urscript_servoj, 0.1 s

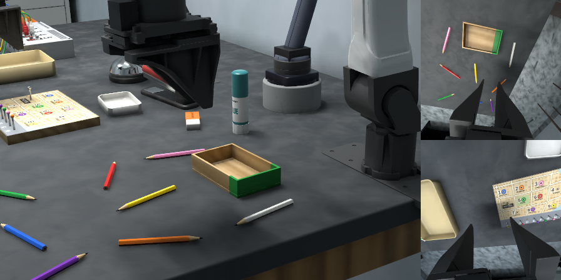R joints 2 26 73 83 92 0, 397 -295 918, -3 -4 -100, -4 100 -4, 75. L joints 8 5 96 79 91 12, 308 256 934, 0 1 -100, -6 100 1, 28. Camera 609 851 1131, -44 -83 -35, -88 48 -3
servoj([0.0361, 0.4609, 1.2719, 1.4403, 1.6120, -0.0056]) # right
rq_move(0) # right
servoj([0.1459, 0.0905, 1.6807, 1.3748, 1.5810, 0.2054]) # left
rq_move(161) # left

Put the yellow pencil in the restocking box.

servoj([0.1918, 0.2189, 1.6670, 1.2735, 1.5768, 0.3119]) # left
